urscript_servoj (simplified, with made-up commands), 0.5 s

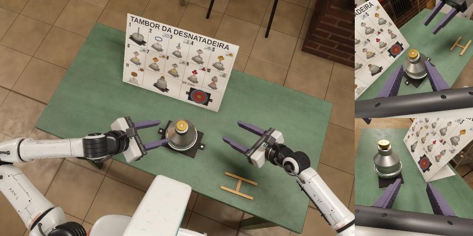R joints 108 71 -113 115 -63 31 -31, 509 -166 138, 43 69 -58, 84 -54 0, 70. L joints 100 61 -83 137 -101 56 31, 430 78 206, 51 -54 -67, -77 -63 -7, 58. Torso joints 328. Camera 118 -45 1210, 35 7 -93, 21 -98 0
right: servoj([1.8795, 1.2421, -1.9782, 2.0039, -1.0933, 0.5382, -0.5344])
right: rq_move(116)
left: servoj([1.7498, 1.0655, -1.4436, 2.3851, -1.7632, 0.9847, 0.5414])
left: rq_move(139)
set_torso([0.328])

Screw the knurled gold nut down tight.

right: servoj([1.8809, 1.2416, -1.9795, 2.0046, -1.0964, 0.5381, -0.5308])
left: servoj([1.7240, 1.1032, -1.4354, 2.4096, -1.7905, 0.9479, 0.6225])
